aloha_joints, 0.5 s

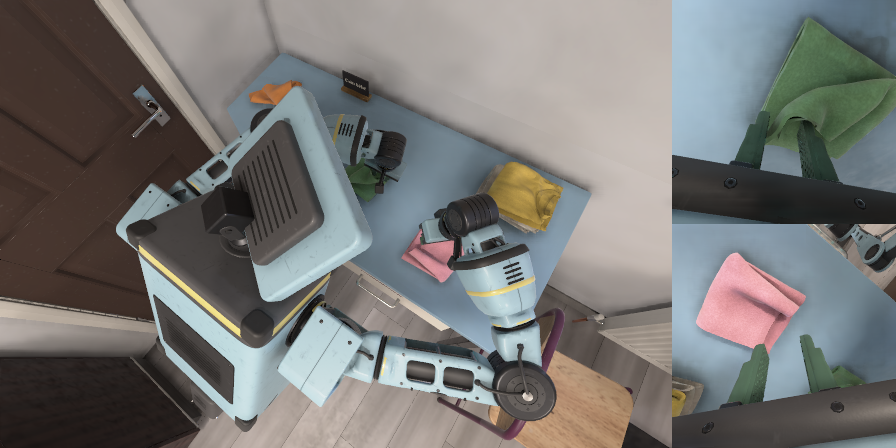R joints 131 71 -77 121 111 -96 10, 416 -298 973, 0 21 -98, -70 70 15, 34. L joints 129 -7 -99 64 88 -92 77, 563 -57 863, 15 20 -97, -12 98 18, 30. Torso joints 324. Base. Camera 99 -324 1746, 26 30 -92, 58 -81 -10
[2.255, -0.127, -1.723, 1.124, 1.538, -1.611, 1.348, 0.28, 2.284, 1.232, -1.342, 2.111, 1.931, -1.684, 0.170, 0.31, 0.324, 0.000, 0.000, 0.000]

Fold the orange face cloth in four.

[2.284, -0.066, -1.638, 1.143, 1.586, -1.625, 1.150, 0.24, 2.284, 1.233, -1.342, 2.111, 1.930, -1.684, 0.170, 0.31, 0.324, 0.000, 0.000, 0.000]
